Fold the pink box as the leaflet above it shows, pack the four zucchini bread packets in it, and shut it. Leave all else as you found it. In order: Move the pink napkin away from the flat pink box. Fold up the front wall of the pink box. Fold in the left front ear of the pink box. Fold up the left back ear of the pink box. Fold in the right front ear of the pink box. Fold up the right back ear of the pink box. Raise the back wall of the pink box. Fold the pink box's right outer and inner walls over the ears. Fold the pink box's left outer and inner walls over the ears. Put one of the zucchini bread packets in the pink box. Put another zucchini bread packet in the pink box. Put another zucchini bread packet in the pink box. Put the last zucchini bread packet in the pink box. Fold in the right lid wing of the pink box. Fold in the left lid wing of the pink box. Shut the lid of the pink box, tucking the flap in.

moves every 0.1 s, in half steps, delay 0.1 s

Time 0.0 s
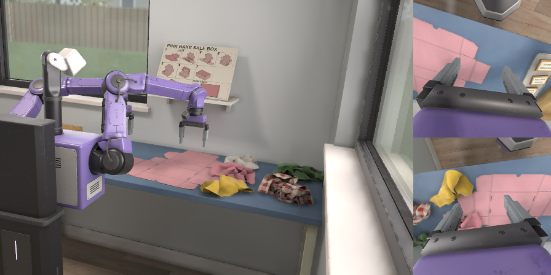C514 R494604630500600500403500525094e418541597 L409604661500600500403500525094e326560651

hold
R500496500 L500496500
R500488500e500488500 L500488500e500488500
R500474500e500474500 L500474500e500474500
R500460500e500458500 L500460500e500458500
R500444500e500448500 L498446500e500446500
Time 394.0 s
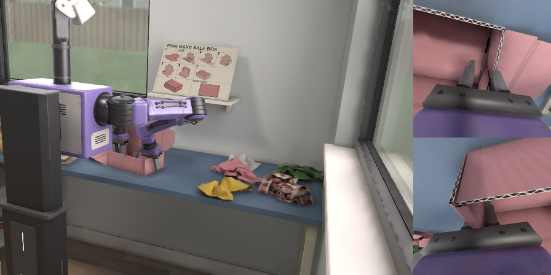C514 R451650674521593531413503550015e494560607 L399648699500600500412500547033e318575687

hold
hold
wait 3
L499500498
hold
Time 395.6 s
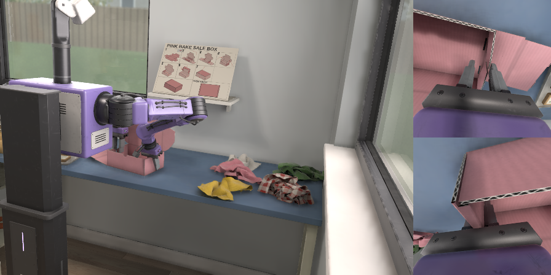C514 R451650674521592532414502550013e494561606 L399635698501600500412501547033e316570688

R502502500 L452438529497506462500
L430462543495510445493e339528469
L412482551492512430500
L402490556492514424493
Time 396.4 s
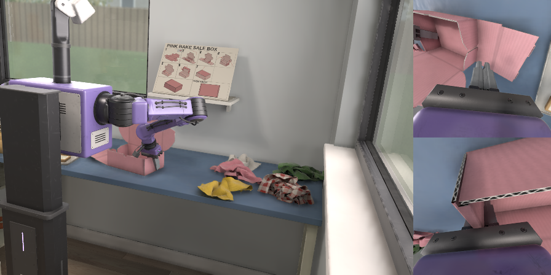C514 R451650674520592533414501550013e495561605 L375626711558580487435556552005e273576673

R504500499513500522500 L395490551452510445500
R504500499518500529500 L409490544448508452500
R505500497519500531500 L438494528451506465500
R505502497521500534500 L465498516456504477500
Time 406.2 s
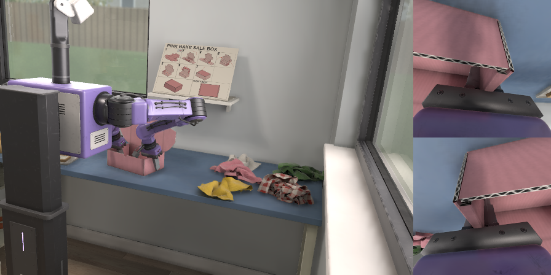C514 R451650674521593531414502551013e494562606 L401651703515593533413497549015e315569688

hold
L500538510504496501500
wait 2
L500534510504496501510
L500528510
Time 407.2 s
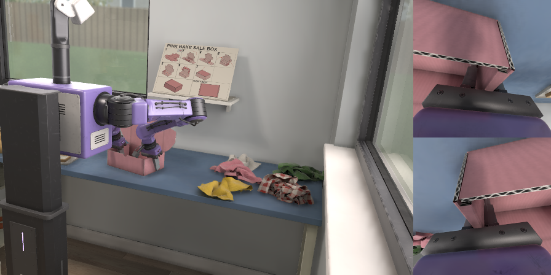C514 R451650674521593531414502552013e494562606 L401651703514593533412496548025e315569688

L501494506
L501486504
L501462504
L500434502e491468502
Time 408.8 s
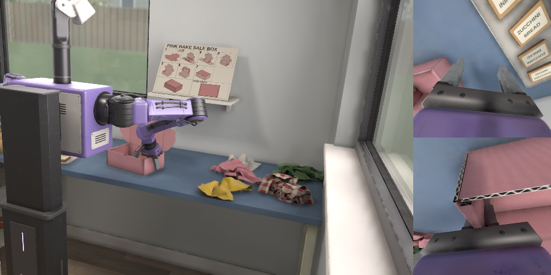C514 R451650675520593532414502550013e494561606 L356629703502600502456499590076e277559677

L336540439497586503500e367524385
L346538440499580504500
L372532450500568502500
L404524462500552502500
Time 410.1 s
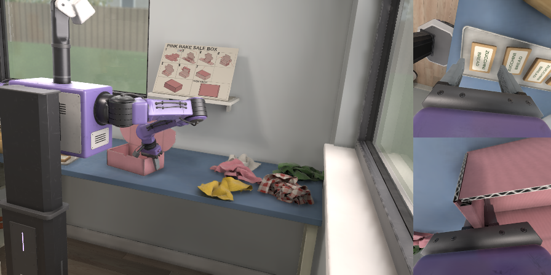C514 R451650674520593532414502551013e494561606 L325638692500600500511500599076e253563654

L507574498
L505574497
L502566499500498500500
L500550500
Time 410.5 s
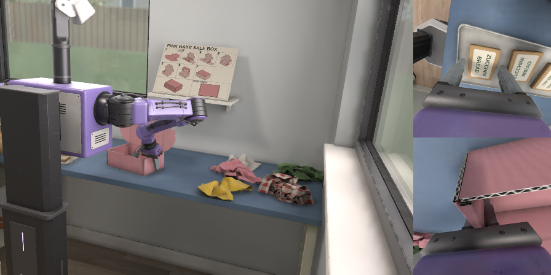C514 R451650674520593532414502550013e494561606 L326648691500600500511500599076e255564657

L500536500
hold
hold
hold
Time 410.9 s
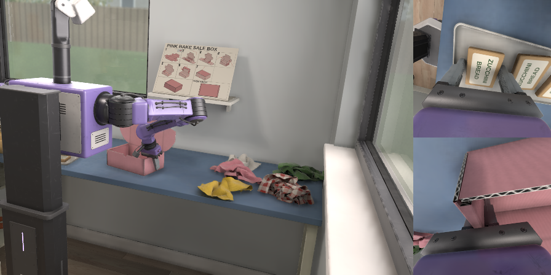C514 R451650674520593532414502551013e494561606 L326653691500600500510500599076e256565658

L500504500500500500493
hold
hold
hold
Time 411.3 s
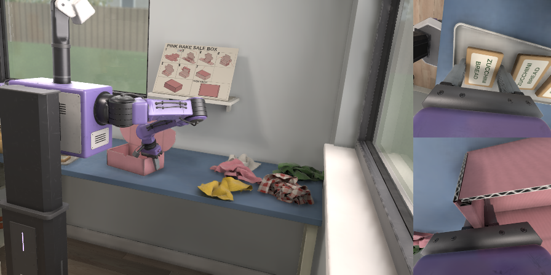C514 R451650674520593532414502551013e494561606 L326653691500600500510500599068e256565658

L500504500500500500489
hold
L500504502500500500497
hold
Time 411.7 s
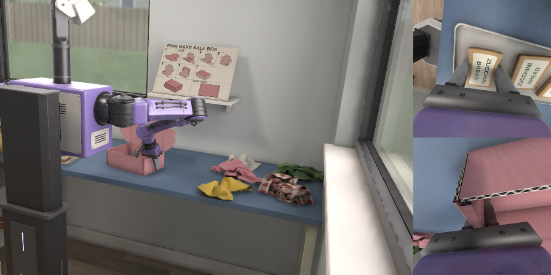C514 R451650674520593532414502551013e494561606 L326653691500600500510500599056e256565658

L501502502
L501492502
L501476502
L500446502
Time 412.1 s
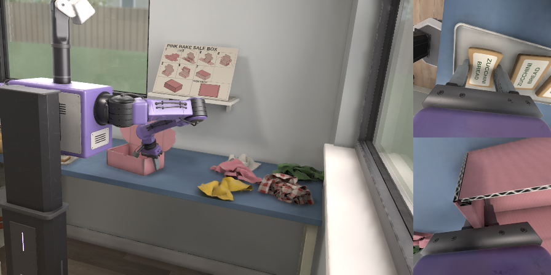C514 R451650674520593532414502550013e494562606 L326652691500600500510500599056e256565658

L500422500
L500412500
L500420500
L500444500
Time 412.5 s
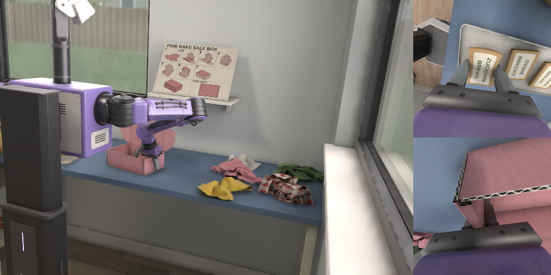C514 R451650675520593532414502550013e494562606 L326640691500600500510500599055e254563655

hold
hold
hold
hold
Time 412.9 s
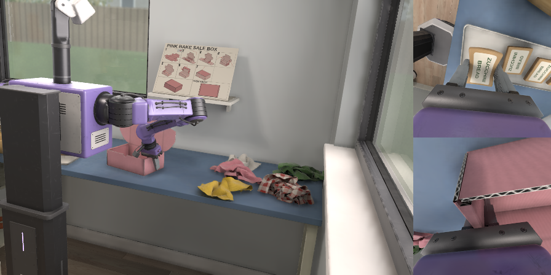C514 R451650674520593532414502550013e494561606 L326636691500600500510500599055e253562654

L502500500500500500503
L505498503500498500500
L528494511500486500500
L556486524500470500500
Re494502509 L595476540500448500500e569496587
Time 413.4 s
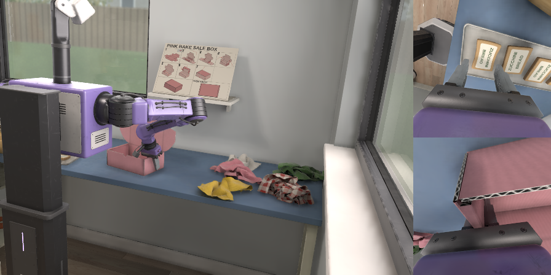C514 R451650674520593532414502551013e494562606 L328636692500600500507500600058e255562657

L629468554500430500500e599490610
L652464562500418500500e622488618
L662462562500414500500
L667464549500416500500
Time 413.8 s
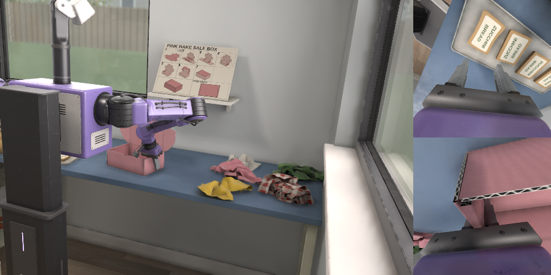C514 R451650674520593532414502550013e494561606 L346631700499600500473500596058e271560674

L669470531500422498500
L672480503500434498500e653474564
L674488477500444498500e657480550
L675496456500450498500e660486537
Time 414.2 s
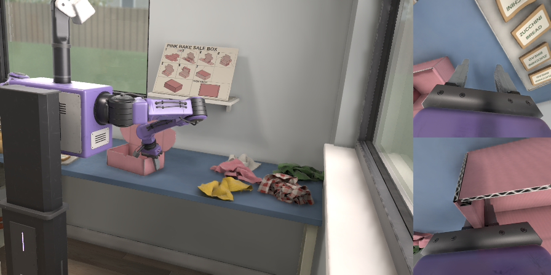C514 R451650675520593532414502550013e494561606 L371627704500600499438500578058e294556685

L676498446502454499500e659490524
L675504442502456499500e660494510
L668510442500460498500e659502497
L646534451500470498500e645514488
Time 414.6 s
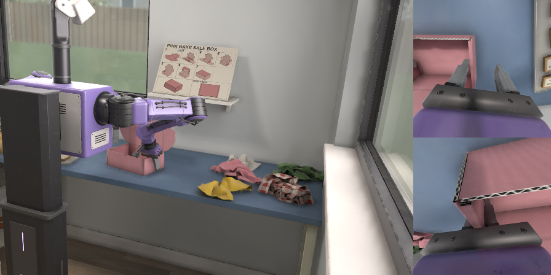C514 R451650675520593532414502550013e494561606 L397627696499600500421499561058e319555688

L618562463500480498500e617532483
Re496502509 L577592478e586552484
L546608489500494498500e555562487
Re497504505 L522610495e533564490
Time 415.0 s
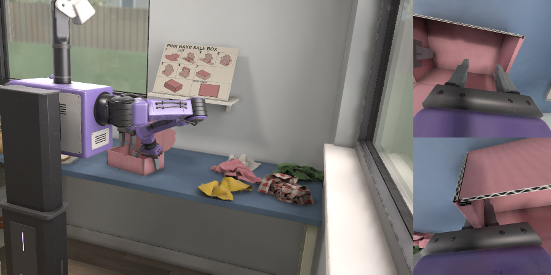C514 R451650674520593532414502550013e494561606 L414635691499600500414500552058e335560685

L508602500e521556491
L502580500e508546494
L498556500
L498532501
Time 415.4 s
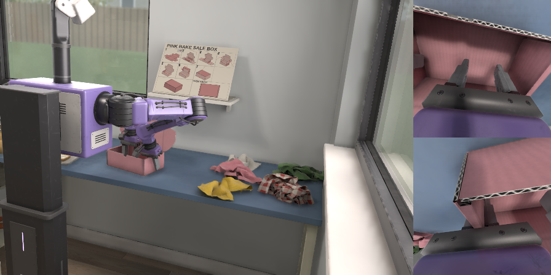C514 R451650674520593532414502551013e494562606 L416650690500600500414500551058e337568684

hold
hold
hold
hold
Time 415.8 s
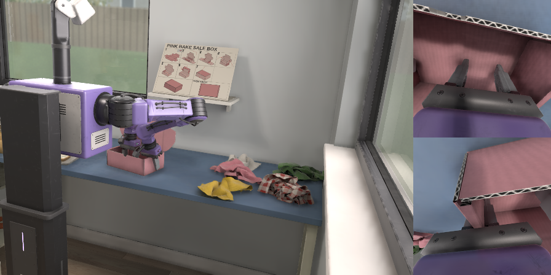C514 R451650674520593532414502550013e494562606 L416653690500600500414500551058e337569684

L500484500
L500464500
L500430502
L498404501e482444508
L483386504500502500500e467438510
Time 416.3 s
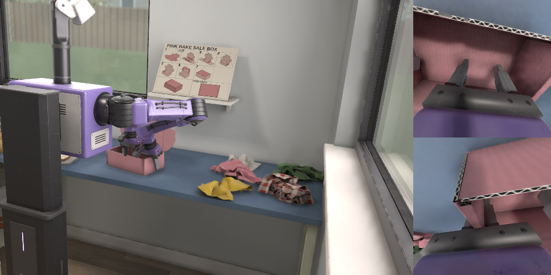C514 R451650674520593532414502550013e494562606 L416647690500600500414500551058e336564685

L463384508500504500503e452438513
L427404519500510502500e420448516
L393430532500520502505e387464516
L360460544498530501500e361480512
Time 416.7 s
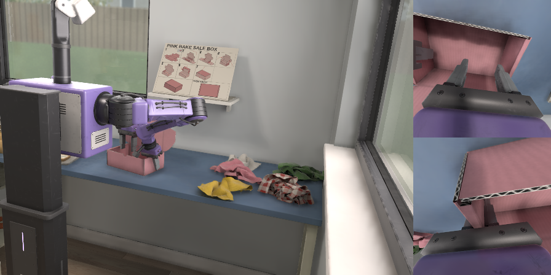C514 R451650674520593532414502550013e494561606 L410630692500600501415500553066e326556687

L339480553498538500505e343498503
L327494559498542501500e334508490
L323500558500544502504e337514477
L323506550500548502500e340514463
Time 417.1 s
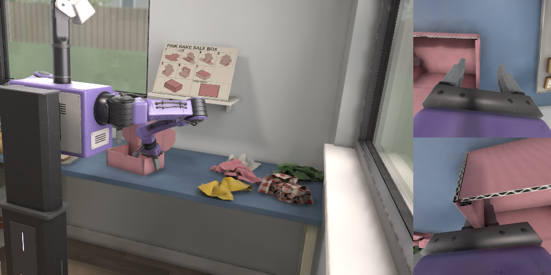C514 R451650674520593532414502550013e494561606 L387626699501600500427501568075e302556687

L329512533500552502500e351522453
L336518507500560502500
L344526481500568502500
L351532460500574502500
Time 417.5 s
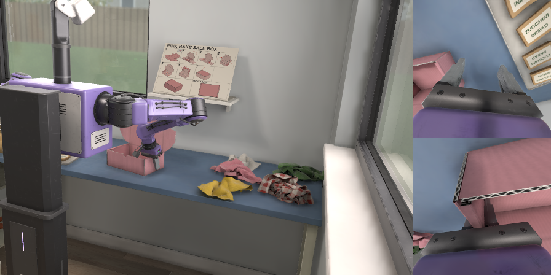C514 R451650674520593532414502550013e494561606 L362628704501600500448500585075e280559679

L356536449500576502500
L359536445500576502500
L365536447500574502500
L384530451500564502500
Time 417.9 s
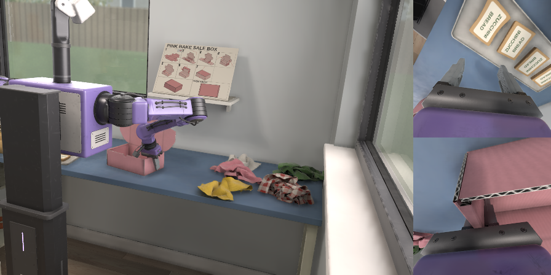C514 R451650675520593532414502550013e494561606 L341632697501600500484500599075e262561665

L410524462500550502500
L444514476500532502500
hold
hold
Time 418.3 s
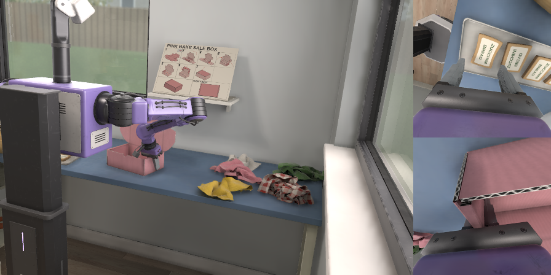C514 R451650674520593532414502550013e494561606 L327636692500600500509500600075e254562655

hold
L498502500
hold
L500504502500500500493
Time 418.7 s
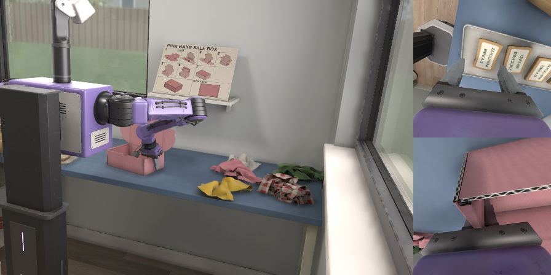C514 R451650674520593532414502550013e494561606 L326636691500600500511500599075e253562654

L499516506500506500500
L495532513500512500500
L494552517500516500500
L493564519500518500500
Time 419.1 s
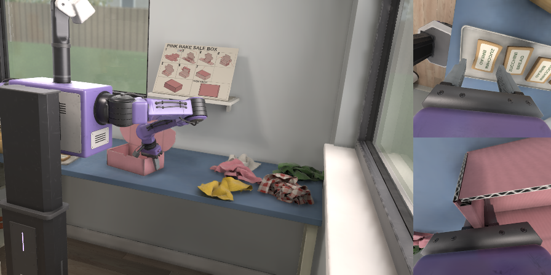C514 R451650674520593532414502551013e494561606 L326640692500600500515500599068e254563655

L495568513
L496564507
L499552504e508514510
L500542502e506514508
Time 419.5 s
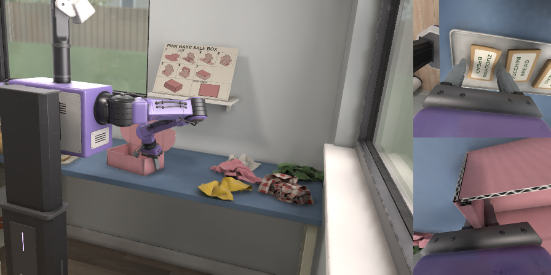C514 R451650674520593532414502550013e494561606 L325650694500600500521500598068e256564658

L501528502
hold
hold
L500504500
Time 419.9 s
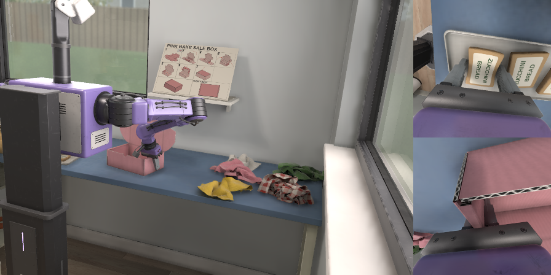C514 R451650674520593532414502551013e494561606 L325653694500600500521500598068e256565658

hold
L500504500500500500483
hold
L500504500500500500497
hold
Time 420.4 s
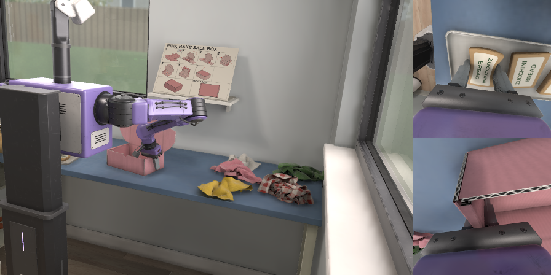C514 R451650674520593532414502551013e494561606 L325653694500600500521500598050e256565658

hold
hold
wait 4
L500492502
L500476502
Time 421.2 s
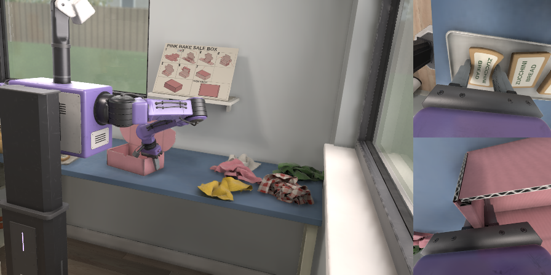C514 R451650674520593532414502551013e494561606 L325653694500600500521500598049e256565658

L500448502
L502422500
L502414500
L502418500
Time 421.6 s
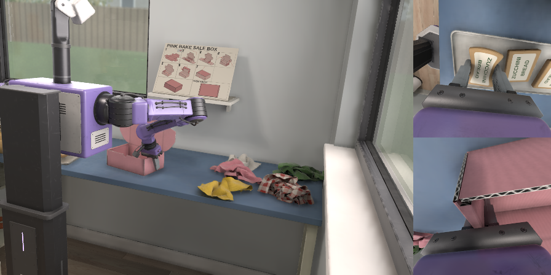C514 R451650674520593532414502550013e494561606 L325644694500600500521500598049e255564656

L500442500
hold
hold
hold
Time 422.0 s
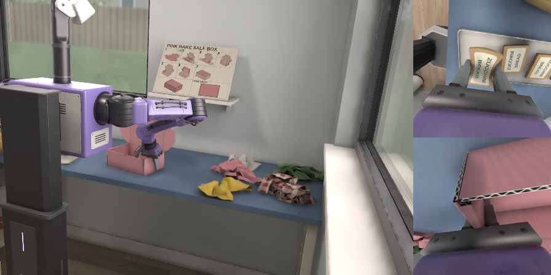C514 R451650674520593532414502550013e494561606 L325636694500600500521500598049e253562654

hold
hold
L528494511500484500500
L559486520500466500500
L603476533500442500500
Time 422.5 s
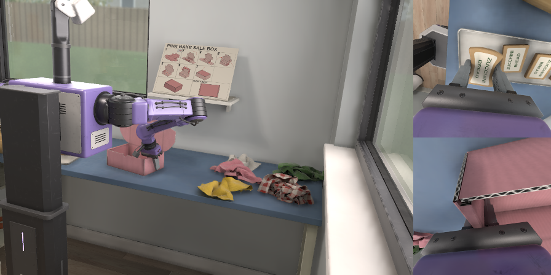C514 R451650674520593532414502550013e494561606 L328636695500600500516500599049e255562657

L636468543500422500500e599488610
L658462551500410500500e624486619
L669460551500404500500
L674464538500406500500
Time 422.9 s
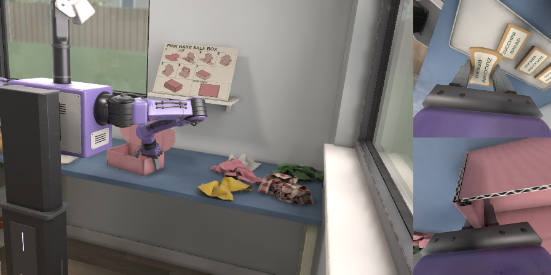C514 R451650674520593532414502550013e494561606 L348631702499600500474500597049e271560674

L676470520500414498500e651470580
L677480493500426498500e655474564
L676488471502438499500e653484549
L676494452500446498500e656486536
